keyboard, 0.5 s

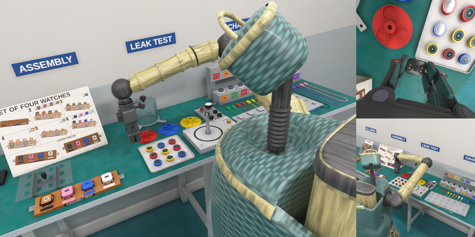R -266 600 951, 1 100 0, 41 -1 -91, 45. Base. Camera 1459, -5 49 87, 99 11 0

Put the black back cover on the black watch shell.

> d1 w1 x4 B 0 0 13.2
